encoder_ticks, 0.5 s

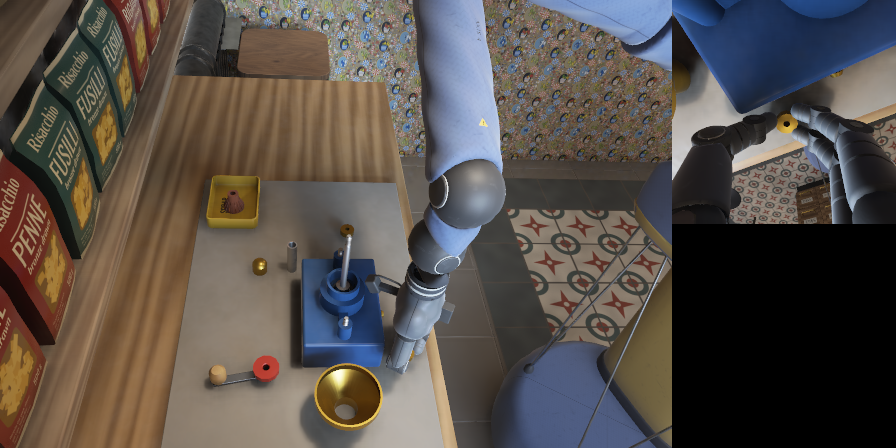R joints 112 22 -122 109 -62 12 -50, 714 -55 35, 0 0 -100, -72 -69 -1, 16, tips 0 -19 176, 15 18 177, -15 21 178. Torso joints 591. Camera 1049 344 843, -29 -63 -72, -93 36 7
3326,2301,665,3289,1343,2183,1483,16,0,-19,176,15,18,177,-15,21,178,591

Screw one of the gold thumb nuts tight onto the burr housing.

3389,2312,691,3290,1309,2251,1492,1,0,-8,171,15,10,174,-15,10,174,590
